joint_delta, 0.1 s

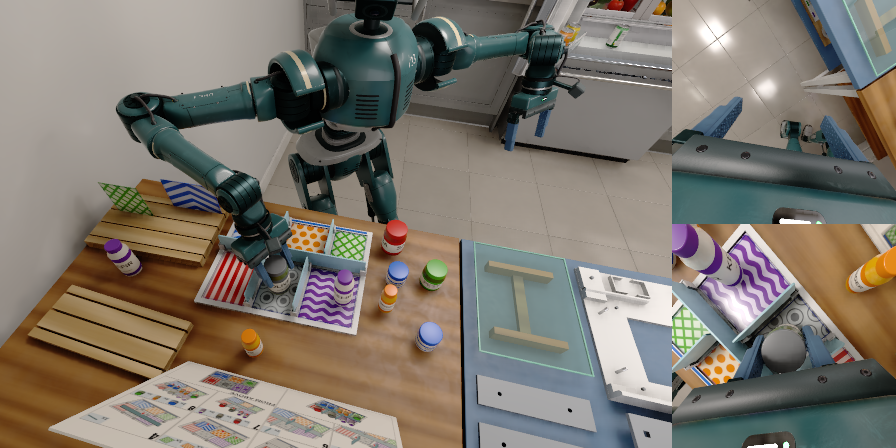R joints 88 105 -92 127 -93 67 4, 341 -415 77, 32 11 -94, 32 -95 0, 51. L joints 90 78 -68 135 92 -97 57, 356 291 185, 30 0 -95, 1 -100 0, 110. Torso joints 363. Base. Camera 707 -512 710, -52 34 -78, 51 86 3

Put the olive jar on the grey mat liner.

R497500497499497494499488 B500500500
